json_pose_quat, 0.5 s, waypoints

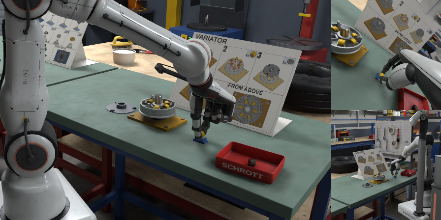R 563 -47 894, 0 1 -100, 95 31 1, 0, tips 32 53 176, 31 84 177, 8 57 91, -14 57 93, -30 55 85. Base. Camera -172 -873 1376, 54 76 -36, 83 -56 6
{"arm": {"position": [0.563, -0.047, 0.894], "rotation": [0.001, -0.587, -0.809, -0.004], "gripper": 0.000, "thumb": [0.032, 0.053, 0.176], "index": [0.031, 0.084, 0.177], "middle": [0.008, 0.057, 0.091], "ring": [-0.014, 0.057, 0.093], "little": [-0.030, 0.055, 0.085]}, "base": [0.000, 0.000, 0.000]}

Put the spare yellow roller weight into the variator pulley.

{"arm": {"position": [0.563, -0.048, 0.920], "rotation": [-0.002, -0.584, -0.812, -0.001], "thumb": [0.033, 0.067, 0.172], "index": [0.030, 0.073, 0.173], "ring": [-0.014, 0.058, 0.093], "little": [-0.030, 0.055, 0.084]}}
